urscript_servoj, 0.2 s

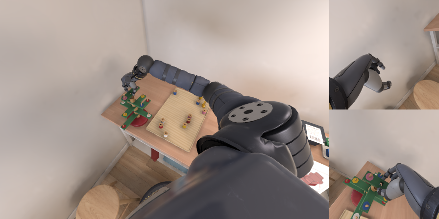R joints 41 42 -39 94 52 -65 14, 607 -221 268, -1 9 -100, 94 35 2, 15, tips 18 26 124, 18 66 125, 7 45 63, -10 43 56, -22 42 51. L joints 61 109 -110 135 -21 -27 102, 341 405 256, 26 0 -97, -97 0 -26, 26, tips 15 -18 124, 15 -75 126, 7 -44 74, -10 -40 66, -22 -39 60. Torso joints 879. Base. Head -40 54. Camera 106 -47 781, 45 -38 -81, -64 -77 0
servoj([0.7224, 0.7314, -0.6878, 1.6373, 0.9133, -1.1360, 0.2397]) # right
rq_move(215) # right
set_thumb([0.018, 0.026, 0.124]) # right
set_index([0.018, 0.066, 0.125]) # right
set_middle([0.007, 0.045, 0.063]) # right
set_ring([-0.010, 0.043, 0.056]) # right
set_little([-0.022, 0.042, 0.051]) # right
servoj([1.0707, 1.9106, -1.9145, 2.3613, -0.3643, -0.4742, 1.7864]) # left
rq_move(185) # left
set_thumb([0.015, -0.018, 0.124]) # left
set_index([0.015, -0.075, 0.126]) # left
set_middle([0.007, -0.044, 0.074]) # left
set_ring([-0.010, -0.040, 0.066]) # left
set_little([-0.022, -0.039, 0.060]) # left
set_torso([0.879])
set_base([0.000, 0.000, 0.0000])
set_head([-0.6983, 0.9417])

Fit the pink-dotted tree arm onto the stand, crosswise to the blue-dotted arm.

servoj([0.7037, 0.7260, -0.6923, 1.6250, 0.8967, -1.1079, 0.2354]) # right
rq_move(254) # right
set_thumb([0.021, 0.052, 0.115]) # right
set_index([0.020, 0.040, 0.115]) # right
set_ring([-0.010, 0.044, 0.055]) # right
set_thumb([0.015, -0.019, 0.124]) # left
set_middle([0.006, -0.044, 0.074]) # left
set_little([-0.021, -0.039, 0.060]) # left
set_base([0.000, 0.000, -0.0004])
set_head([-0.6963, 0.9412])
